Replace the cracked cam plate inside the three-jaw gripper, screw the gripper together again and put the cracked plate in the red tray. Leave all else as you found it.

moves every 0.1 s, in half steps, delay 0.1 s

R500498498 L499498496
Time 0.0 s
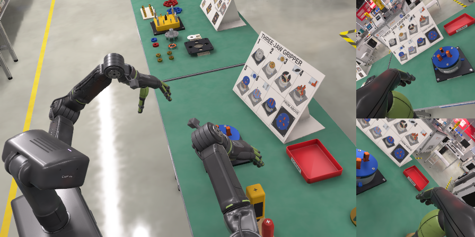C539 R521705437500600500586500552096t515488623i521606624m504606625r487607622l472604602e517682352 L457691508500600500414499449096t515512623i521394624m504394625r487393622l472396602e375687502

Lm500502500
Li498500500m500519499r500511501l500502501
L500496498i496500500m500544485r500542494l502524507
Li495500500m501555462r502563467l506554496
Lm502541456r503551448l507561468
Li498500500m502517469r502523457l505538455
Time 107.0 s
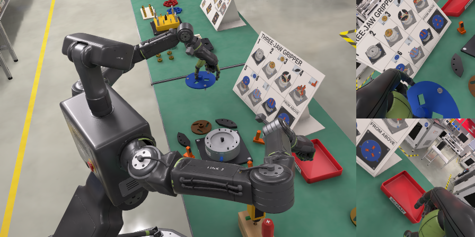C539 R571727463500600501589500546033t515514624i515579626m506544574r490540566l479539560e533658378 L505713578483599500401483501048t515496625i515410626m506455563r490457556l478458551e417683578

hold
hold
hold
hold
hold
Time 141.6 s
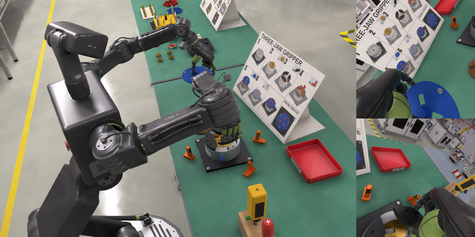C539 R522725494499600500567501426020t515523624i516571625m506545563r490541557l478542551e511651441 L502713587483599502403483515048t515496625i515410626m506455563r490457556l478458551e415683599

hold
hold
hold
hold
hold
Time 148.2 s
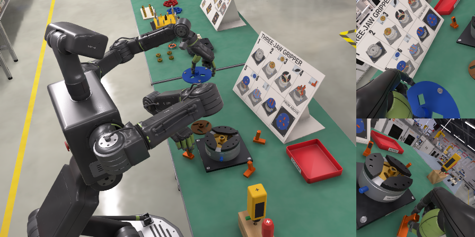C539 R482735495514598487569480430002t515534624i516558626m506544570r490540562l479539555e502662470 L502713587483599502403483515048t515496625i515410626m506455563r490457556l478458551e415683599

R519414504498500498500e489416488
R544418515493502493500m500500497r500501497l500500498e480414494
R568432525487504488500e476430501
R584442530485504487500t502511497m500500497l500501498e471444508
R586448529485504485500m500500497r499501498e468456515
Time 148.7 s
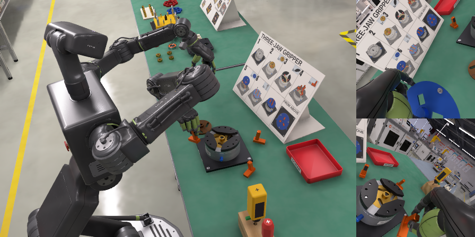C539 R493716499519596480567472431002t515534624i516558625m507544566r490541558l479539553e497642469 L502713586483599502403483515048t515496625i515410626m506455563r490457556l478458551e415683599

R581466528487504484500e474478522
R570486524489504486500e483502526
R544518513m500501499r500502499l500501499e497526523
R515540501497500496500e507540515
R499532496
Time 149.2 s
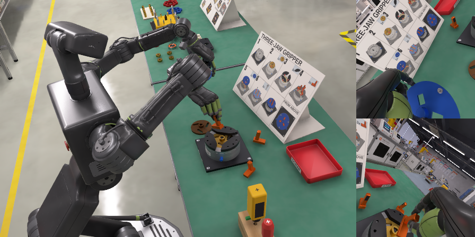C539 R511713506527591469561459432003t515534624i516558625m507545563r490542556l478541551e495643474 L502713587483599502403483515048t515496625i515410626m506455563r490457556l478458551e415683599

hold
hold
hold
hold
R500500498
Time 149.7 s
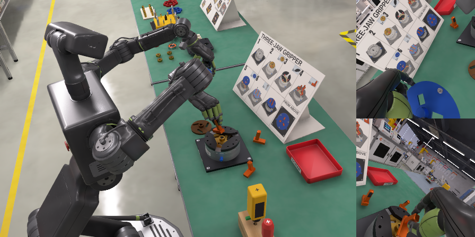C539 R511716505528591469561458432003t515534624i516558625m507545563r490543556l478542551e495645474 L502713587483599502403483515048t515496625i515410626m506455563r490457556l478458551e415683599

R500506498498502498500
R500516498495504497500
R498518500495504495500e487516525
R493508506e484506522
R488500509500500500500e487500515
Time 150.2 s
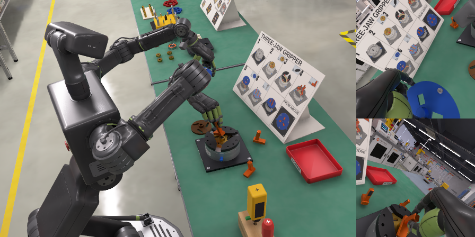C539 R511719506530589466558455432003t515534624i516558625m507545563r490543556l478542551e493647478 L502713587483599502403483515048t515496625i515410626m506455563r490457556l478458551e415683599

R488500509503500504500
R489500508507500507500
R493504504513500512500e519512484
R498504498517500515500e528506470
R503506493522500518500
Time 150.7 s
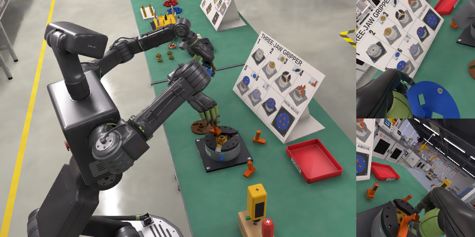C539 R508720509522594473561465429003t515534624i516558625m507545563r490543556l478542551e495648475 L502713587483599502403483515048t515496625i515410626m506455563r490457556l478458551e415683599

R506504491525500521500e527484454
R509506486525500523500
R509506484523500522500
R509510486520500518500
R506508491515500511500
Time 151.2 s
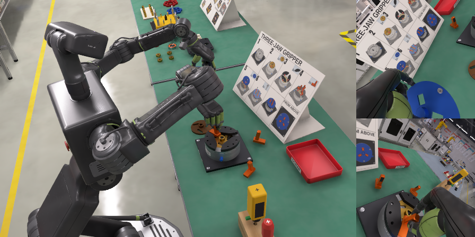C539 R510723507504600494565493425003t515534624i516558625m507545563r490543556l478542551e503646461 L502713586483599502403483515048t515496625i515410626m506455563r490457556l478458551e415683599

R503504493507500505500
hold
R498498498
hold
hold
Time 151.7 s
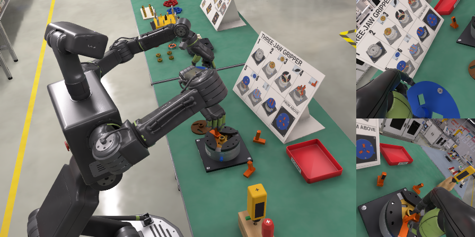C539 R510724506501600497566497425003t515534624i516558625m507545563r490543556l478542551e504646459 L502713587483599502403483515048t515496625i515410626m506455563r490457556l478458551e415683599

Rt501505498i501494498
R500496498t500499500i500499500
R500492498t500498500i500502500
R499484496t500496500i499504500
R499464496t500490500i499512500m500500502r500499502l500499501
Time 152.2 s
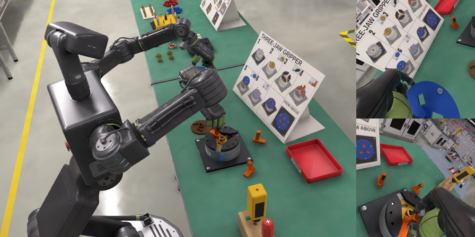C539 R510722506502600497566497425006t515531624i516560626m507545563r490543556l478542551e504645459 L502713587483599502403483515048t515496625i515410626m506455563r490457556l478458551e415683599

R504446497500498502500i499513499m500497504r500496503l501497503
R526460499503490504500t500494500i500508500m500500505r500499505l501498505
R553490499506480507500m500499507r500499504
R570516502506472511500m500500506r500501505l500500502
R576528501508470511500m500500505l500500502
